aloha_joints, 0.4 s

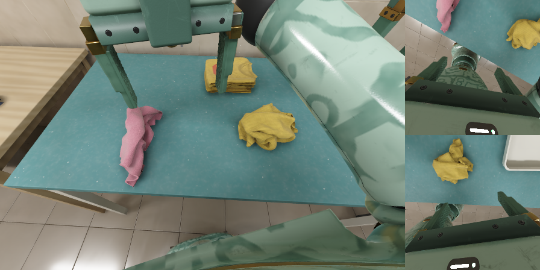R joints 114 -21 65 111 9 146 24, 384 -417 321, 0 -1 -100, 0 -100 1, 110. L joints 141 10 -88 102 164 -109 128, 348 -19 341, 0 -1 -100, 0 -100 1, 110. Torso joints 240. Base. Head -14 56. Camera 179 -11 481, 54 -13 -83, -24 -97 0
[2.453, 0.169, -1.539, 1.786, 2.858, -1.904, 2.240, 1.00, 1.985, -0.359, 1.139, 1.940, 0.164, 2.553, 0.418, 1.00, 0.240, 0.000, 0.000, 0.000, -0.238, 0.981]

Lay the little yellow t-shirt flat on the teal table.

[2.456, 0.167, -1.539, 1.785, 2.861, -1.905, 2.241, 1.00, 1.985, -0.358, 1.140, 1.943, 0.165, 2.551, 0.416, 1.00, 0.240, -0.007, -0.070, -0.136, -0.239, 0.981]
